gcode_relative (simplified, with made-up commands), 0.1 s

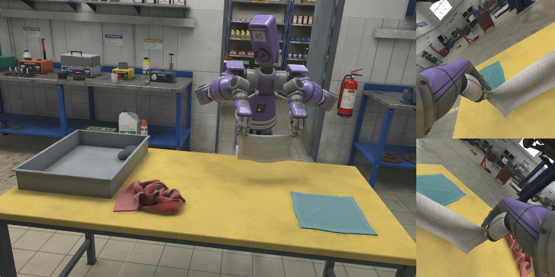R 686 -170 1025, 11 2 -99, 99 9 11, 0, tips 16 43 123, 19 59 126, 4 54 124, -13 51 122. L 665 49 1024, 12 2 -99, -99 -10 -12, 0, tips 14 -38 125, 21 -53 126, 4 -51 125, -13 -47 122. Base. Camera 2005 -343 1453, -94 1 -33, -1 100 5

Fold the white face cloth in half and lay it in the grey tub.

T1 G91 G1 X8.1 Y-21.5 Z3.0 A-0.1 B-0.5 C1.4 S0.0
T2 G91 G1 X2.7 Y-21.5 Z3.8 A0.0 B-0.6 C1.3 S0.0
